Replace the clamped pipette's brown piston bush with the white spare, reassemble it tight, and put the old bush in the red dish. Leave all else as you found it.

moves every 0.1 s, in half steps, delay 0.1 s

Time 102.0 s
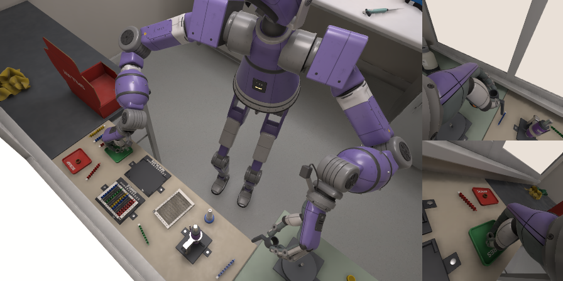C557 R417729385499600496401500513006t515532624i515562625m506544574r490540565e439653454 L549664284435575493489500599020t515471624i521435625m504436625r488440622e639660344

R500488500m500500497r500500497
R500484500m500500497r500500497
R500478500m500500497r500500497
R499472499
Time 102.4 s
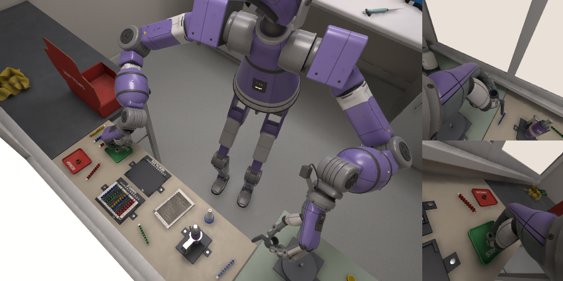C557 R417727385499600496401500513005t515532624i516562625m506544570r490540561e439652454 L549664284435575492489500599020t515471624i521435625m504436625r488440622e639660344

R500468500i501494499m500500497r500501498
R500468500
R500476500t501506499m500500497
Rr500501499
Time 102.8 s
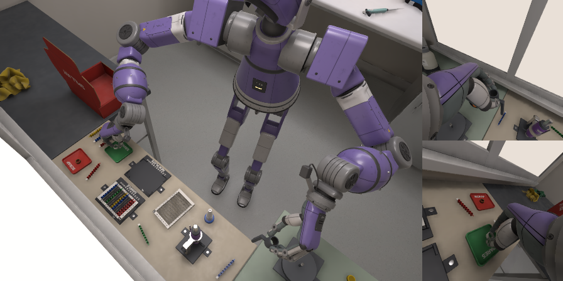C557 R417721385499600496401500513005t515533624i516562625m506544567r490541558e438649455 L549664284435575492489500599020t515471624i521435625m504436625r488440622e639660344

R500498500
hold
hold
R507490493
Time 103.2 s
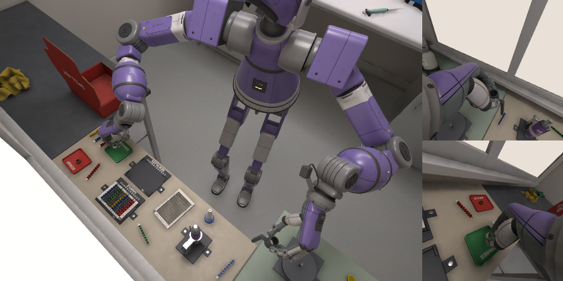C557 R417719385499600497401500513006t515533624i516562625m506544565r490542557e438649456 L549664284435575493489500599020t515471624i521435625m504436625r488440622e639660344

R517474483
R529454470
R541434456
R548424449500498500500
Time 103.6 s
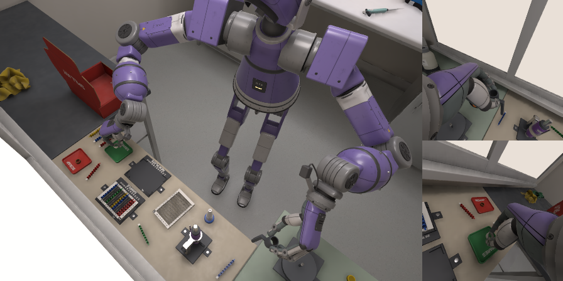C557 R421712381499600496401500513006t515533624i516562625m506544565r490542557e437650452 L549664284435575492489500599020t515471624i521435625m504436625r488440622e639660344

R554422441500496500500
R561428437500492500500e501514432 Lt502490498i499507498m501503499
R564436434500486500500
R567448431500478500500
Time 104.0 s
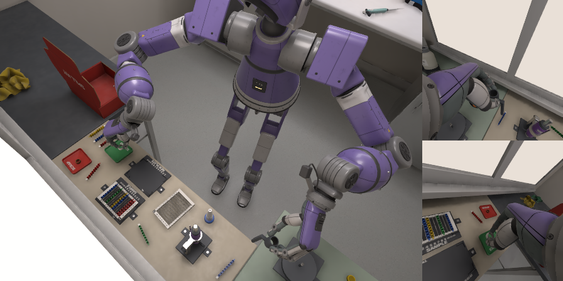C557 R431698370499600496400500510006t515533624i516562625m506544565r490542557e437652442 L549664284435575492489500599020t515471624i521435625m504436625r488440622e639660344

R570458426501472501500e512508420
R573466423501468501500e512498417
R573472420500466500500e516496421
R576476420500464500500e522500424
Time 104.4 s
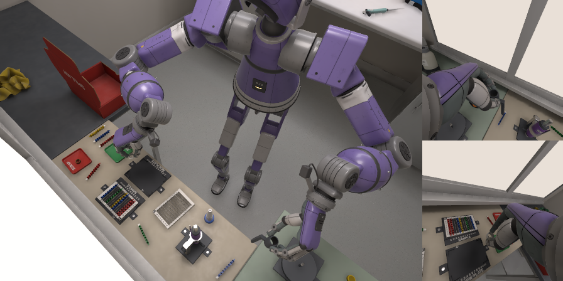C557 R446688354499600497400499491006t515533624i516562625m506544565r490542557e440654425 L549664284435575492489500599020t516471624i521435625m505436625r488440622e639660344

R577476419499462501500e528498423
R576478420499462501500e528496426
R577476419500462500500e532492427
R577476421501462501500e535488430
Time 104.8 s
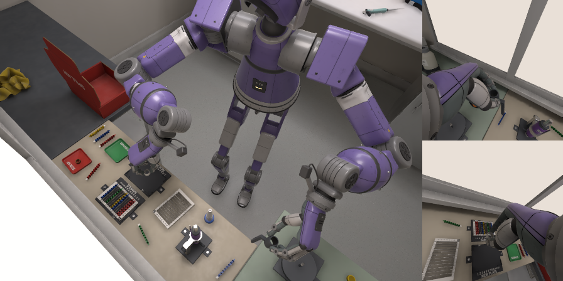C557 R462683337499600496407498464006t515533624i516562625m506544565r490542557e445653409 L549665284435575492489500599020t516471624i521435625m505436625r488440622e639660344

R576474420499462501500e538484432
R577476419499462501500e541482435
R574476422500464500500e543480439
R570484426500468500500e545482443
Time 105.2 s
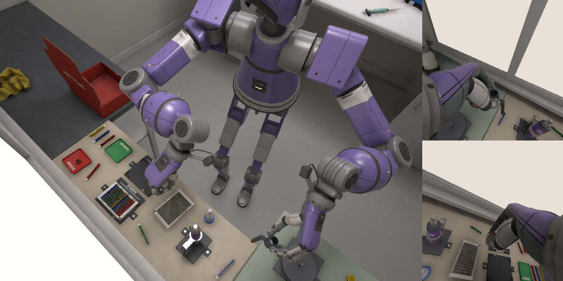C557 R479678320499600497420497440006t515533624i516562625m506544565r490542557e453650394 L549665284435575492489500599020t516471624i521435625m505436625r488440622e639660344

R561496437499478501500e542490452
R553506446497486500500e544496459 Lt500490498m500503499
R548516449e546500463
R543518455499498499500
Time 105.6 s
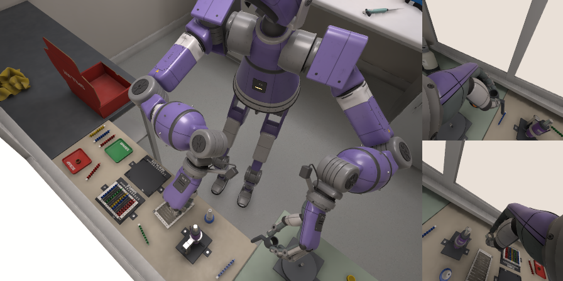C557 R492676306499600497432497427006t516533624i516562625m506544565r490542557e463647383 L549665284435575493489500599020t516471624i521435625m505436625r488440622e639660344

R535518464
R523510477
hold
R500502500
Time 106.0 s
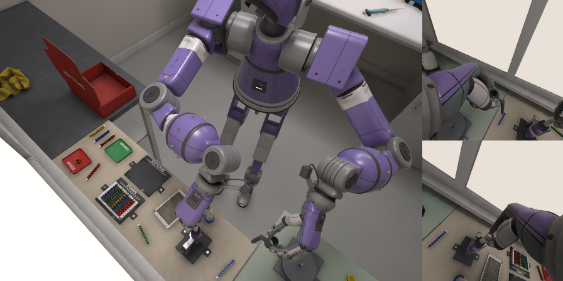C557 R500680298499600497433497426006t516533624i516562625m506544565r490542557e472647377 L549664284435575492489500599020t515471625i520435625m504436625r488440622e639660344

hold
hold
R500502500
R500506500
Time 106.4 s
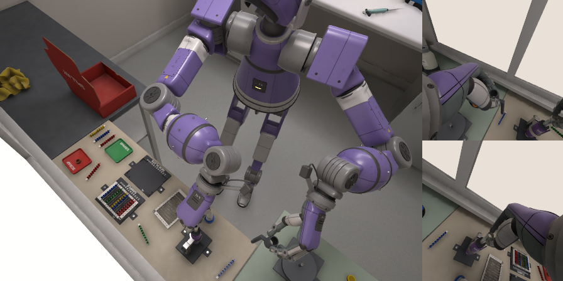C557 R500680298499600496433497426006t516533624i516562625m506544565r490542557e471647377 L549664284435575492489500599020t515471625i520435625m504436625r488440622e639660344

R500510500
R500512500
R500512500
R500516500
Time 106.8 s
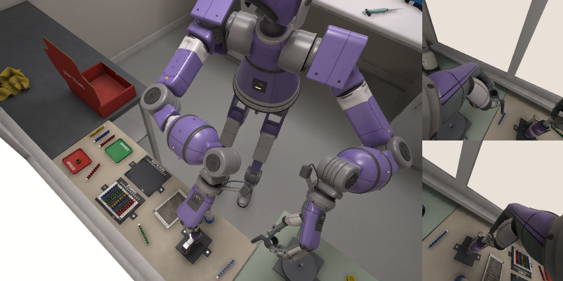C557 R500682298499600496433497426006t516533624i516562625m506544565r490542557e472649377 L549664284435575492489500599020t515471625i520435625m504436625r488440622e639660344

R500520500
R500526500
R500526500
R500526500
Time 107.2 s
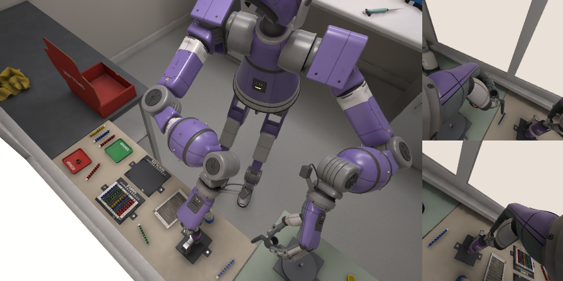C557 R500687298499600497433497426005t516533624i516562625m506544565r490542557e472650378 L549664284435575492489500599020t515471625i520435625m504436625r488440622e639660344

R500522500
R500516500
R500508500
hold
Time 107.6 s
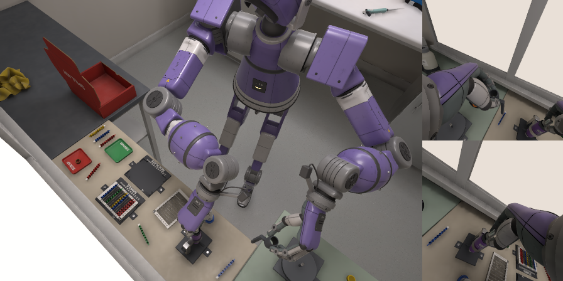C557 R500691298499600497433497426005t516533624i516562625m506544565r490542557e472653379 L549664284435575492489500599020t515471625i520435625m504436625r488440622e639660344

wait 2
Rt500502499i500497499
R500500500500498500500t500499500i500501500
hold
R500496500t500499500i500502500
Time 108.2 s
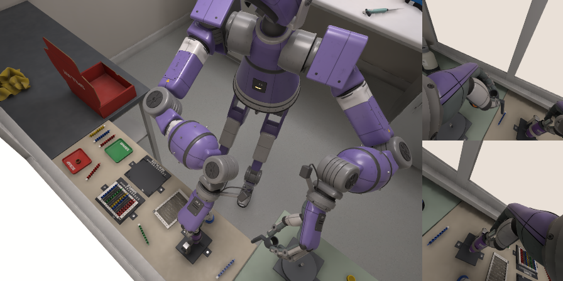C557 R500691298499600496433497425007t515531624i516564626m506544565r490542557e472653379 L549664284435575492489500599020t515471625i520435625m504436625r488440622e639660344

R500476500t500498500i500502500
R500456500t500496500i500503500e493474493
R500444506497498497500t500494500i500504500m500500502r500499503
R499452513495498493500t500497500i500502500m500500504r500499505
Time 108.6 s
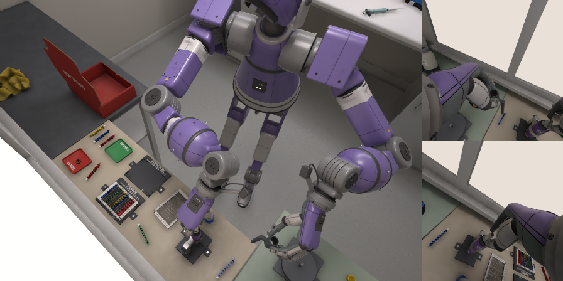C557 R500685298499600496434497425012t515529624i516566626m506544565r490542558e472650378 L549664284435575492489500599020t515471625i520435625m504436625r488440622e639660344

R500476524489498485500t500496500i500503500m500500506r500499506
R501502538483498477500m500500506r500499505
R500522548480496472500i499502500m500500505
R500526551478496470500m500500502r500500502
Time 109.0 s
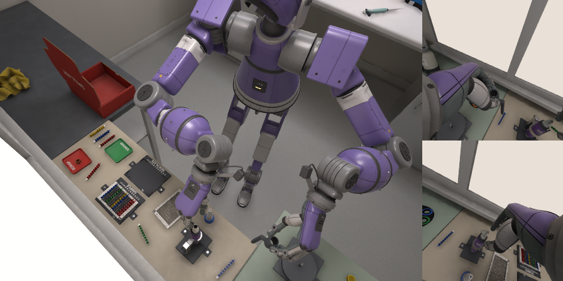C557 R501681304512598486435497424018t515524624i516570626m506544572r490540564e465652383 L549665284435575493489500599020t515471625i520435625m504436625r488440622e639660344

R500528551478496470500m500500502r500500501
R502528549478496470500t500499500e457542588
R500528548478496470500
R502532547480496472500
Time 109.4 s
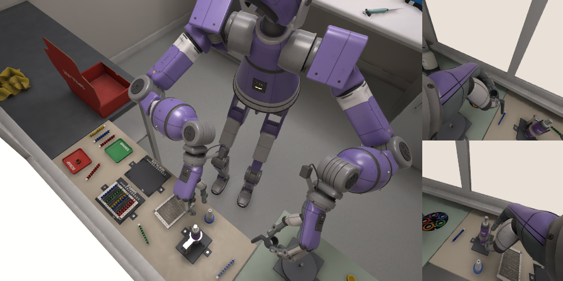C557 R502686314533590472437499423019t515524624i515570626m506543574r490540566e455662401 L549664284435575493489500599020t515471625i520435625m504436625r488440622e639660344

R503536542481498476500
R503540532484498478500
R506552524488498484500
R505564515492498488500
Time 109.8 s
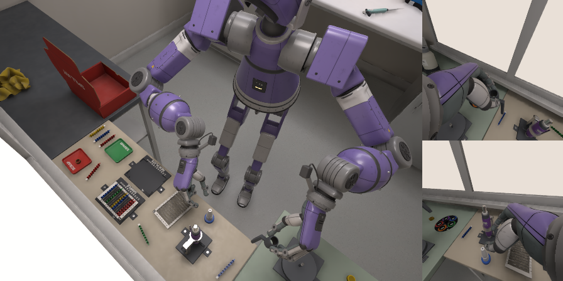C557 R503694321548579462438500422019t515523624i515570626m506543574r490540566e451670418 L549664284435575493489500599020t515471625i520435625m504436625r488440622e639660344

R505572507495498493500e513524530
R506570500e515522516
R505564497e517522507
R504550496e517518505
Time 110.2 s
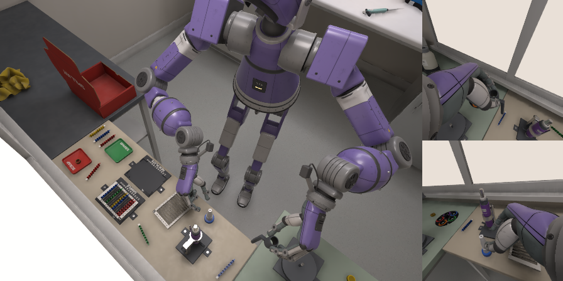C557 R504708323552575460439500421019t515523624i515570626m506543574r490540566e454675426 L549665284435575492489500599020t515471625i520435625m504436625r488440622e639660344

R504528498e511510502
Re503502500
hold
hold
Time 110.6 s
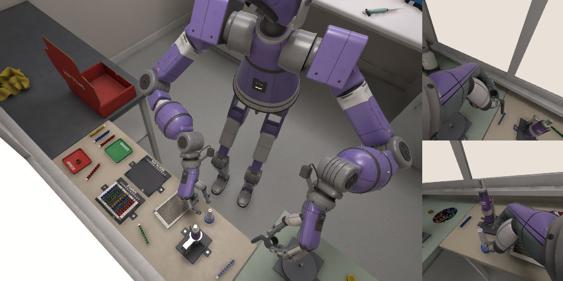C557 R505713322552575460439500421019t515523624i515570626m506543574r490540566e456678426 L549665284435575493489500599020t515471625i520435625m504436625r488440622e639660344

R507510493t500501500i500499500
R515522486t500502500i500498500
R518528486t500504499i500495499m500500499
R516524488499502499500t500502500i500497500m499500500
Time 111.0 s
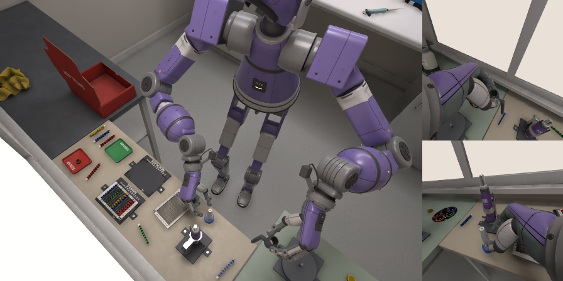C557 R507716320552575460439500421017t515524624i515569626m506543574r490540566e458679425 L549664284435575492489500599020t515471625i520435625m504436625r488440622e639660344

R516522488t500502500i500497500
R512520489t500506499i501494499m500500498r500500498
R508512494t500500501i500501500m500500501r500500501
Ri500502500r500500501
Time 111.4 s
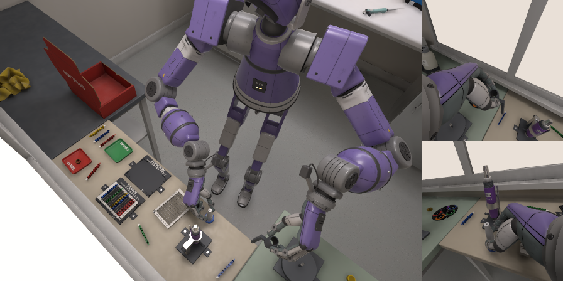C557 R510721318552575459438500421010t515529624i516564625m506543573r490540565e462682423 L549664284435575492489500599020t515471625i520435625m504436625r488440622e639660344

Rt500497501
Rt500503500i500498500
Rt500506499i500496500
hold
Ri500496500
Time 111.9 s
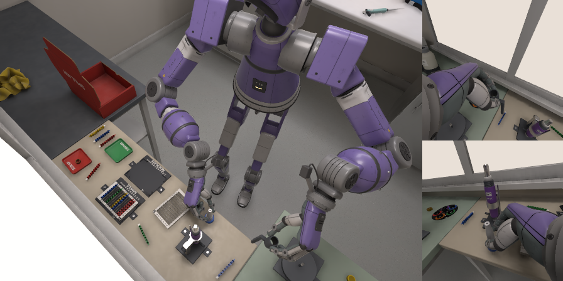C557 R510721318552575459438500421010t515529625i516565625m506543575r490540566e463682423 L549664284435575492489500599020t515471625i520435625m504436625r488440622e639660344

Rt500503499i500497499m500500499r500500499
Rt501507498i501493498m500500497r500500497
Rt501511497i501490497
Ri501491497m500500497r500500497
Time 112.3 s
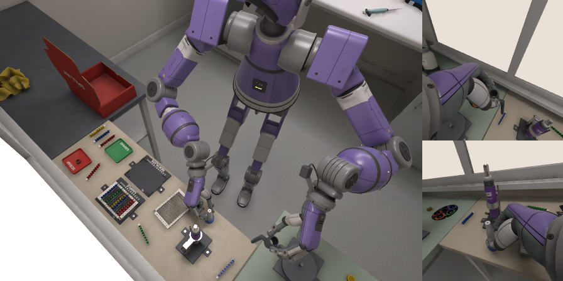C557 R510721318552575459438500421006t515532624i516562625m506543573r490540565e463682423 L549664284435575492489500599020t515471625i520435625m504436625r488440622e639660344

Rm500500497r500500497
Rm500500497r500500497
Rm500500497r500500497
R500496500m500500497r500501497
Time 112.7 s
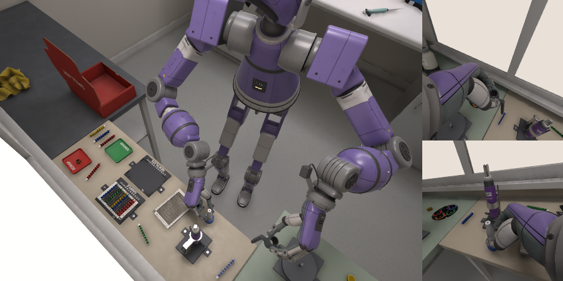C557 R510721318552575459438500421005t515533624i516562625m506544570r490540561e463682423 L549664284435575492489500599020t515471625i520435625m504436625r488440622e639660344

R500480500
R500458500t500508498i501493498m500500497r500501498
R499436499m500500497r500501498e479478487
R499424499m500500497e476474482
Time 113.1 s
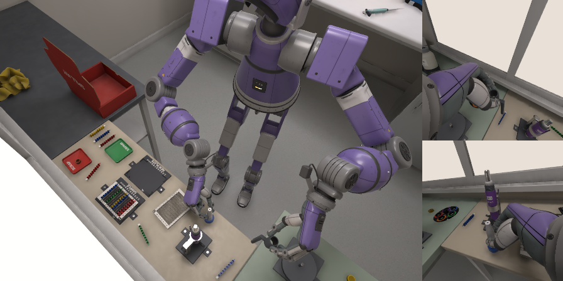C557 R510716318552575459438500421005t515533624i516562625m506544566r490541558e462681422 L549664284435575492489500599020t515471625i520435625m504436625r488440622e639660344

R500416497500504500500t501508498m500501498r500501499e482476478
R498410496500508500500i501494498e490478472
R495406490500514500500m500501499e495480463
R495400488500518500500e501480453
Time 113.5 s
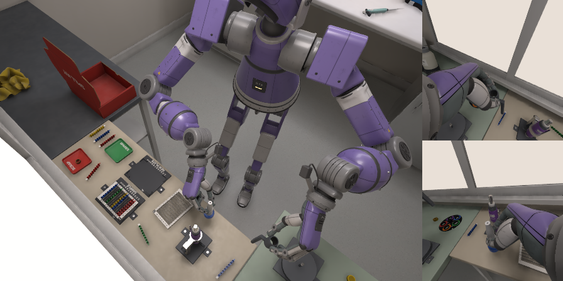C557 R510699317551575457436500423006t515533624i516562625m506545563r490543556e458676418 L549664284435575492489500599020t515471625i520435625m504436625r488440622e639660344

R495402488500520500500e507480447
R493400486500520500500e511474443
R492410482500520500500e512472441
R490422478500518500500e512470444 Lt500490497i501506499m500503499
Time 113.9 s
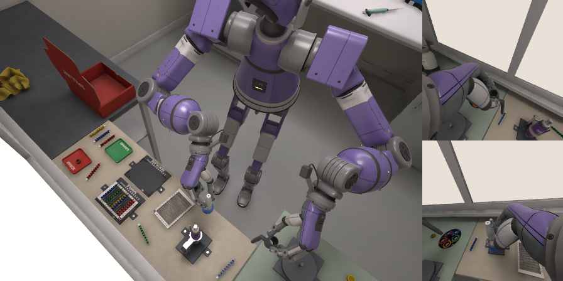C557 R508678315544575450426500433006t515533624i516563625m506545563r490543556e459672407 L549664284435575492489500599020t515471625i520435625m504436625r488440622e639660344

R485450471500512500500
R479474463500506500500
R473494455500504500500
R474504451
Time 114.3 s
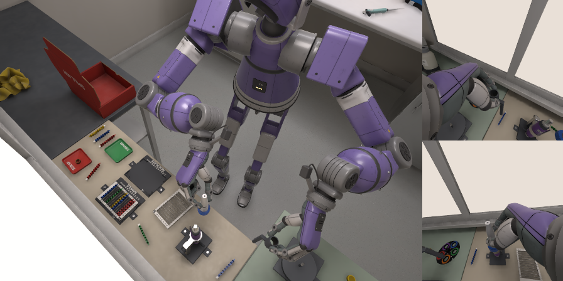C557 R505667308539575447420500441006t515533624i516563625m506545563r490543556e461667398 L549665284435575492489500599020t515470624i522435625m504435625r488440622e639660344

R476510455
R481508464
R489504479
hold
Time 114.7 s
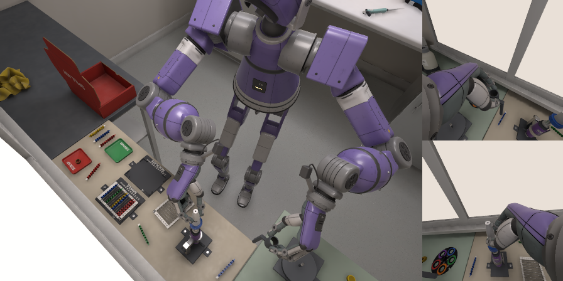C557 R499668298539575446419500441006t515533624i516563625m506545563r490543556e462665395 L549664284435575492489500599020t515471624i522435625m504435625r488440622e639660344

hold
hold
R501506501 Lt502490498i499507498
R504510504500500503500
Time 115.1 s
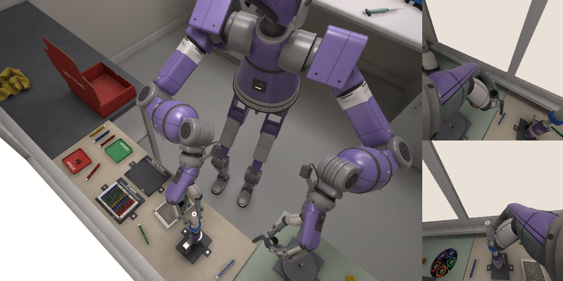C557 R499668298539575446419500441006t515533624i516563625m506545563r490543556e462665395 L549664284435575492489500599020t515471624i522435625m504435625r488440622e639660344

R504512504e497500503
R501512501
R500516500
R500518500
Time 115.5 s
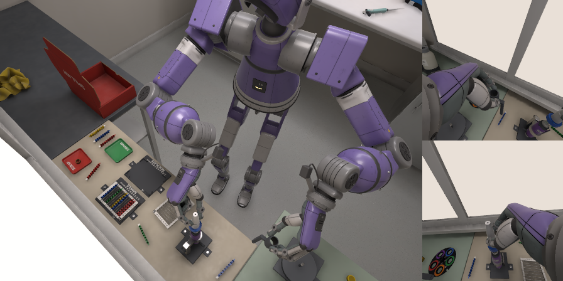C557 R500671299538575446419499441006t515533624i516563625m506545563r490543556e462666396 L549664284435575492489500599020t515471625i522435625m504435625r488440622e639660344

R500520500
R500522500
R500524500
R500522500
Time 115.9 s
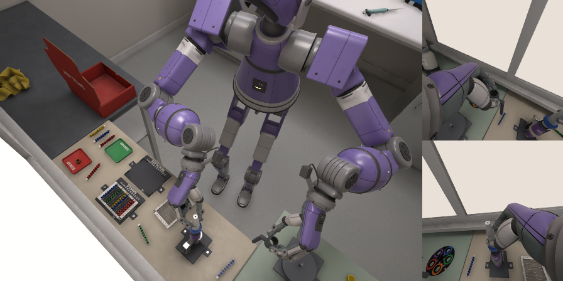C557 R500675299538575446419499441006t515533624i516563625m506545563r490543556e462668398 L549664284435575493489500599020t515471625i522435625m504435625r488440622e639660344

R500522500
R500520500
R500514500
R500512500
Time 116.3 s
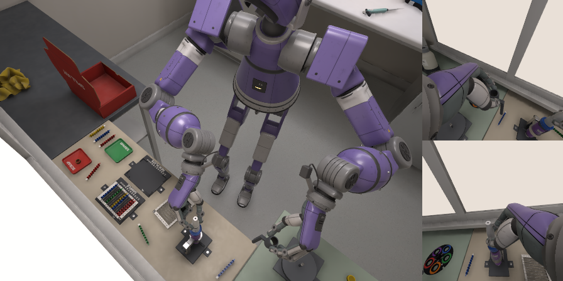C557 R500680299538575446419499441006t515533624i516563625m506545563r490543556e463670399 L549664284435575492489500599020t515471625i522435625m504435625r488440622e639660344

R500510500
R500506500
R500504500
hold
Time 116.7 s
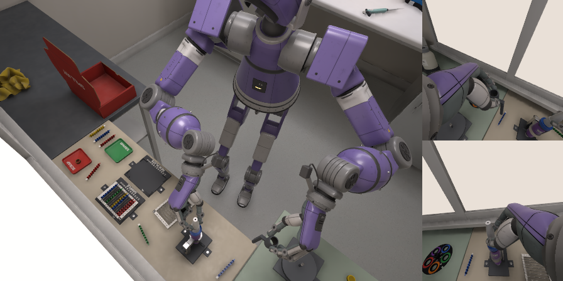C557 R500681299538575446419499441006t515533624i516563625m506545563r490543556e463671400 L549664284435575492489500599020t515471625i522435625m504435625r488440622e639660344

hold
Rt501505499i501495499
Rt500502500i500498500
R500500500500498500500t500499500i500501500
R500502500500496500500t500499500i500501500
R499504499501492499500t500498500i500502500
R497508497503486500500t500497500i500502500
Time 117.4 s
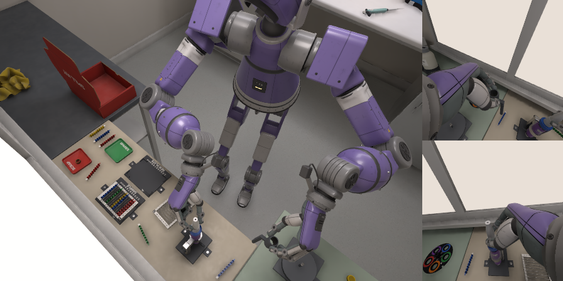C557 R500681299539575447420499440008t515532624i516564625m506545563r490543556e463671400 L549665284435575493489500599020t515471625i522435625m504435625r488440622e639660344

R496510496503472500500t500493500i500506500m500499502r500499501e472480513
R496512496501458501500t500488500i500511500m500499506r500499505e463472515
R494514495501444501500m500498507r500498506
R495518493501432501500i499504500m500499507r500498506 Lt503490497i499507498
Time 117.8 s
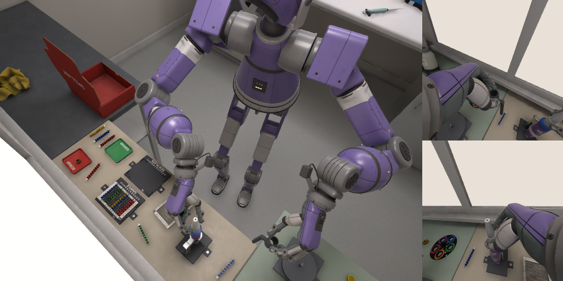C557 R500684298550576459437500422021t515522624i516573625m506544567r490541559e456665403 L549665284435575493489500599020t515471625i522435625m504435625r488440622e639660344

R494516492500428500500m500500505r500499505
R494514492500430500500m500501504
R495514490500430500500
R499514489499428501500r500500501
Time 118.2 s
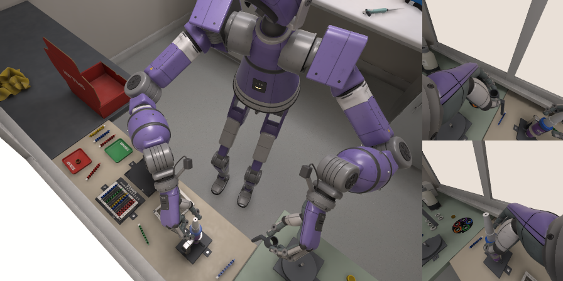C557 R499688298562577486477501403025t515519624i515575625m506543573r490540565e453659401 L549664284435575492489500599020t517471624i522435625m504436625r488440622e639660344

R501514490499434501500 Lt500490498m500502500
R502512494499444501500
R503508497499458501500
R501506499499474501500
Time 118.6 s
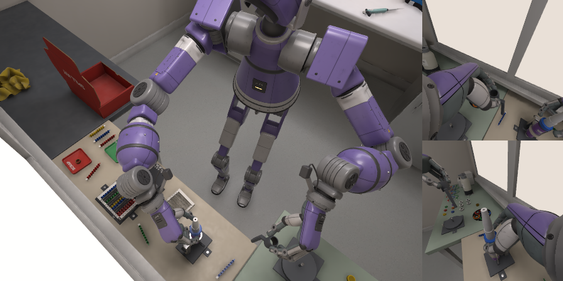C557 R499691297561577517527500404026t515519624i515575625m506544574r490540566e465653384 L549664284435575492489500599020t516471625i521435625m504436626r488440622e639660344

R500504500499488501500
hold
hold
hold
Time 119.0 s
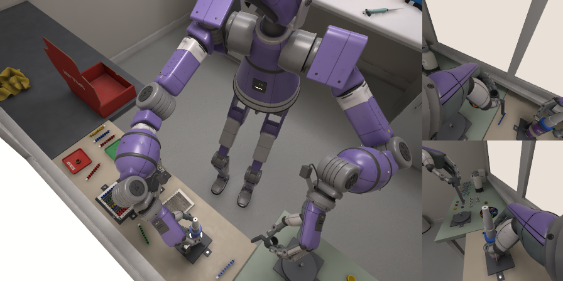C557 R499691297559578522535500406026t515519624i515575625m506544574r490540566e467652382 L549664284435575492489500599020t516471625i521435625m504436626r488440622e639660344

hold
R501500499500498500500t499504500i500496500
R501500499500496500500
R501498499501494501500t500504500i500496500
R499500499501498501500t500504500i500496500
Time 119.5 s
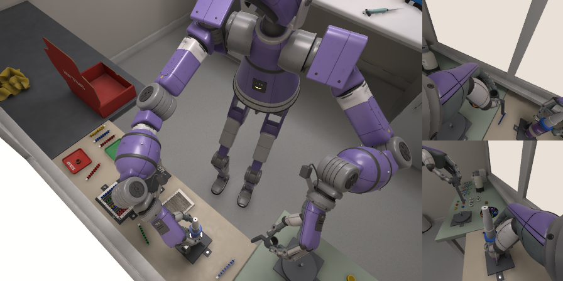C557 R499691297558578523537500407021t515522624i515572625m506544574r490540566e468652381 L549664284435575492489500599020t516471625i521435625m504436626r488440622e639660344

R499500501500516500500t500504500i500501500
R497502503500538500500t500503500i500497500 Lt500490497m500503499
R496502507500558500500t501509498i501492498m500500498r500500498
R501500508500570500500t502514497i502485497m500500497r500500497
